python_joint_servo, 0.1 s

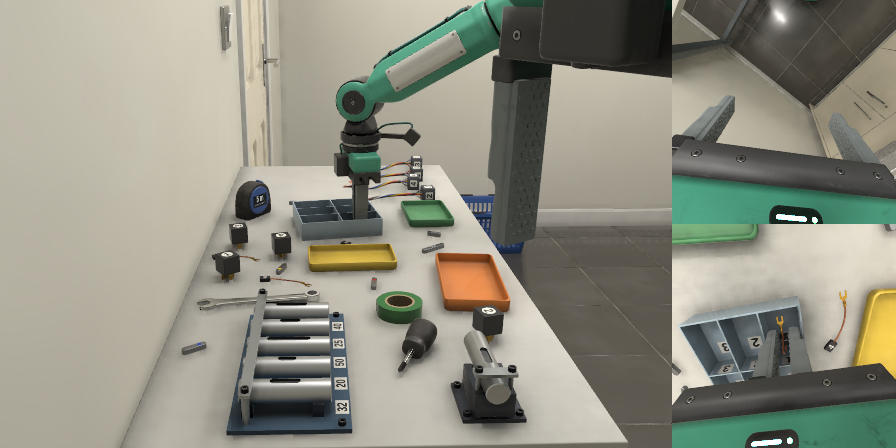R joints 44 113 -88 71 123 -59 -30, 170 -891 35, -1 0 -100, 35 94 0, 12. L joints 105 3 -79 76 -79 105 -105, 570 -88 322, 0 0 -100, 0 100 0, 110. Torso joints 617. Camera 792 59 423, -49 -81 -34, -86 52 0
right.servo_j([0.762, 1.967, -1.529, 1.238, 2.148, -1.034, -0.530])
right.gripper.move(0.012)
left.servo_j([1.826, 0.060, -1.372, 1.318, -1.371, 1.835, -1.832])
left.gripper.move(0.110)
torso.move(0.617)

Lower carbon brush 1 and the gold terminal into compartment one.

right.servo_j([0.757, 1.990, -1.494, 1.246, 2.138, -1.066, -0.525])
left.servo_j([1.826, 0.061, -1.372, 1.319, -1.371, 1.835, -1.832])
